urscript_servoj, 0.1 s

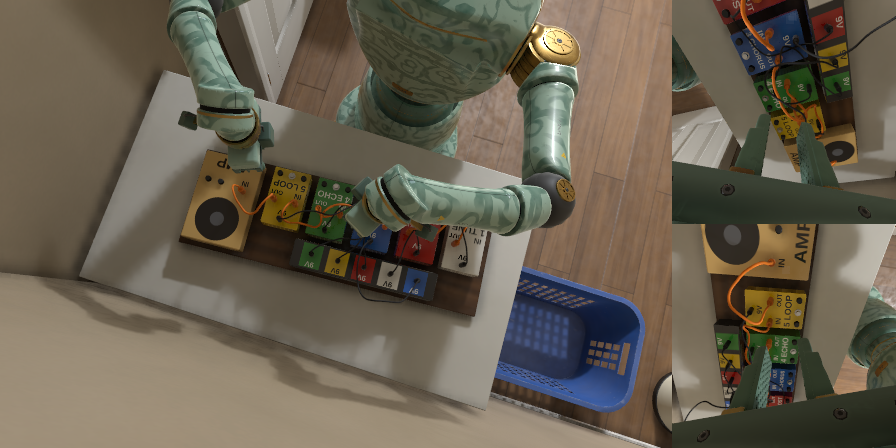R joints 126 25 -80 76 163 -141 -12, 557 -130 1090, -2 6 -100, -83 -55 -2, 28. L joints 120 24 -73 80 158 -134 8, 541 88 1084, -4 -20 -98, 97 -26 1, 28. Torso joints 199. Base. Camera 725 133 1944, -15 -9 -98, -51 86 0
servoj([2.1915, 0.4289, -1.4019, 1.3194, 2.8391, -2.4626, -0.2120]) # right
rq_move(190) # right
servoj([2.0987, 0.4122, -1.2747, 1.3888, 2.7641, -2.3341, 0.1316]) # left
rq_move(191) # left
set_torso([0.199])
set_base([0.000, 0.000, 0.0000])

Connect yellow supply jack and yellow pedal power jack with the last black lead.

servoj([2.3589, 0.5013, -1.5615, 1.5737, 2.8266, -2.3814, -0.1739]) # right
servoj([2.1711, 0.4774, -1.3246, 1.6230, 2.7960, -2.2386, 0.3418]) # left
set_base([0.000, 0.000, 0.0001])
